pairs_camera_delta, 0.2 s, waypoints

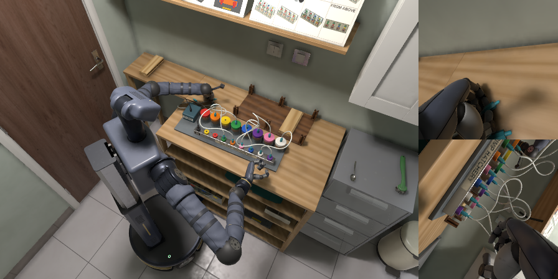R 287 135 1351, 97 -20 15, -25 -82 52, 11, tips 17 29 107, 18 65 108, 6 44 74, -10 41 66, -22 40 59. L 24 -258 1840, 24 61 75, 13 75 -65, 1, tips 18 -35 105, 19 -58 107, 7 -43 68, -10 -40 60, -21 -39 55. Base. Camera 2204, -3 -58 -81

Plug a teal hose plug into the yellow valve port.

R: position x=+0 y=+0 z=+0 rotation rx=-0.1 ry=+0.0 rz=+0.0 grip=+1 thumb thumb_x=+0 thumb_y=+0 thumb_z=+0 index index_x=+0 index_y=+0 index_z=+0 middle middle_x=+0 middle_y=+0 middle_z=+0 ring ring_x=+0 ring_y=+0 ring_z=+0 little little_x=+0 little_y=+0 little_z=+0 | L: position x=+0 y=+0 z=+0 grip=-1 thumb thumb_x=+2 thumb_y=-6 thumb_z=-3 index index_x=+1 index_y=+7 index_z=-4 middle middle_x=+0 middle_y=+0 middle_z=-3 ring ring_x=+0 ring_y=+0 ring_z=-2 little little_x=+0 little_y=+0 little_z=-1 | base forward=+0 left=+0 turn_left=+0.0
